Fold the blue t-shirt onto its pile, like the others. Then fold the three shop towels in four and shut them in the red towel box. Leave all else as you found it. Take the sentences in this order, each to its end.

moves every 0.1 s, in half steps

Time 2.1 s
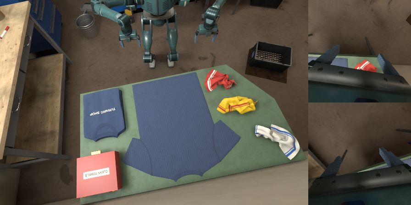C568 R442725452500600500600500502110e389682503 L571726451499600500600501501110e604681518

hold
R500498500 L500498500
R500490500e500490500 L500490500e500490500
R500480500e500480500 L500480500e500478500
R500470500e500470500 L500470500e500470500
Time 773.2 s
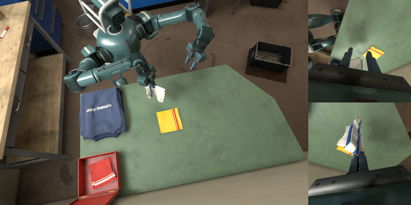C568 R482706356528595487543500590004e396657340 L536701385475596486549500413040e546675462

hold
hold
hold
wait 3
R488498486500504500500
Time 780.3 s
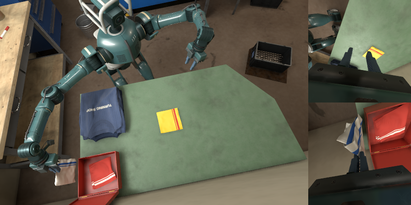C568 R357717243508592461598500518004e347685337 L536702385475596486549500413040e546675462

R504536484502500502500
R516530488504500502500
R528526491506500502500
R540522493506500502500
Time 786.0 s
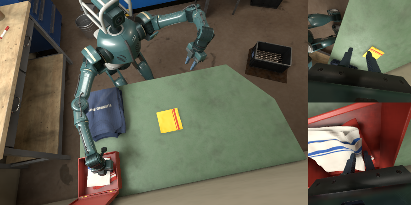C568 R411759242505597475598500518024e382699325 L536702385475596486549500413040e546676462

R510500502
R510500502
R512500502
R512498502
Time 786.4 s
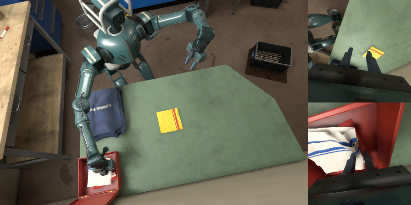C568 R413759242505597475598500518024e383699325 L536702385475596486549500413040e546676462

R508496502
R504484502
R500470502
R498464504e490476502
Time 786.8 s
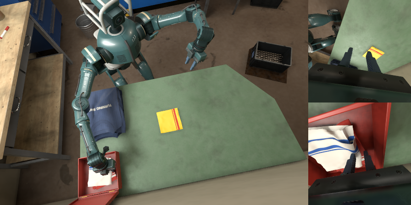C568 R415756243505597475598500518024e383697326 L536702385475596486549500413040e546676462

R496466506e488472502
R490468510502500500500
R482472514504500502500
R474474517
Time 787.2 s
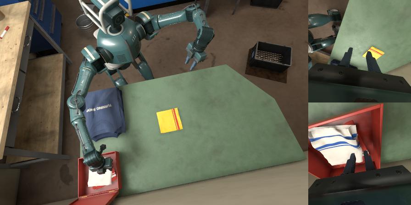C568 R412748245504597476598500518024e379691326 L536702385475596486549500413040e546675462

R466474519502500500500
R466478521502500500497
R474486517502500500500
R484492510502500500500
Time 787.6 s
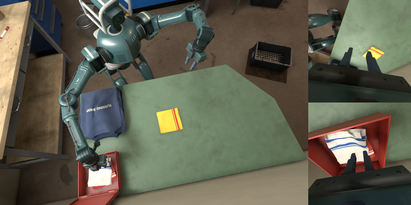C568 R406744249504597477598500518021e369688328 L536702385475596486549500413040e546675462

hold
hold
hold
hold
hold
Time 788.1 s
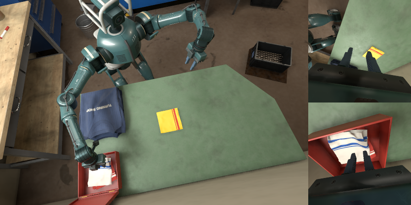C568 R405743250504597478598500518021e368688328 L536702385475596486549500413040e546675462

R500510506
R500520512502500500494
R502528516
R504534518502500500497
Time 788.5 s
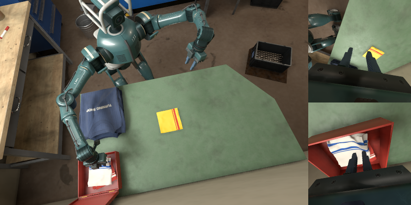C568 R405747252504598479598500518015e366689329 L536702385475596486549500413040e546675462

R506534514
R506528508
R508522504
R510520502
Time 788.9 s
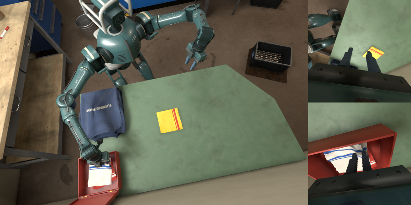C568 R407753254504598479598500518014e365692329 L536702385475596486549500413040e546675462

R510518502
R508518502
R506516502
R506514502
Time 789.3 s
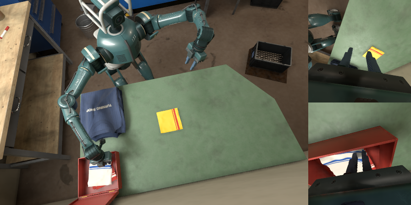C568 R408757254504598479598500518014e366693328 L536702385475596486549500413040e546675462

R506512500
R504512500
R504510500
hold
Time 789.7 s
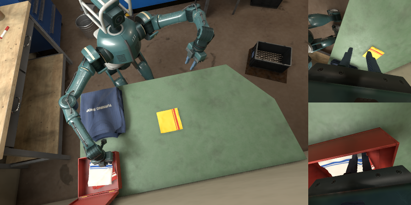C568 R409760254504598479598500518014e367694328 L536702385475596486549500413040e546675462

R502504500
hold
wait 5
R500498500e502492500
R500494500
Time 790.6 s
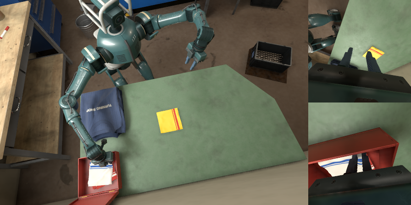C568 R409759254504598479598500518014e367693328 L536702385475596486549500413040e546675462

R500484500
R498474500
R498466500
R498464500502500500505
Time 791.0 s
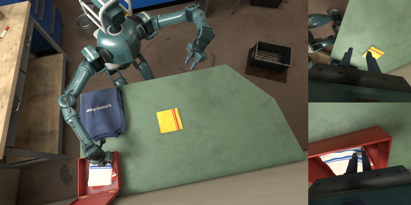C568 R409755254504598479598500518014e366691328 L536702385475596486549500413040e546675462

R496460498504500502500
R492454498506498502505
R486450496506498502500
R480446492506498502504
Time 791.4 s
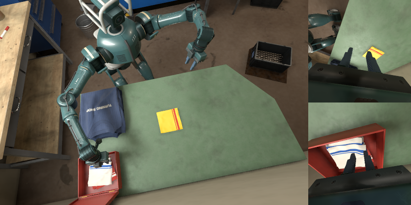C568 R408746254504598483598500519024e368688328 L536702385475596486549500413040e546675462

R476440491506498502500
R472440491506498502500
R476450493506498502500
R484464494504498500500
